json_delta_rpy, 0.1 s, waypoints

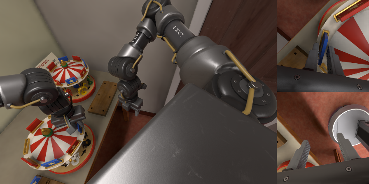R 350 -249 182, 0 0 -100, -98 -21 0, 57. L 453 -14 212, 0 0 -100, 41 91 0, 18. Base. Camera 103 -53 760, 43 -43 -80, -71 -71 0

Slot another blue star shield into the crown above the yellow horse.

{"right": {"position": {"x": -0.3, "y": 0.0, "z": 0.1}}, "left": {"position": {"x": -1.9, "y": 1.9, "z": 24.8}}, "base": {"forward": 0.1, "left": 0.0, "turn_left": 0.0}}
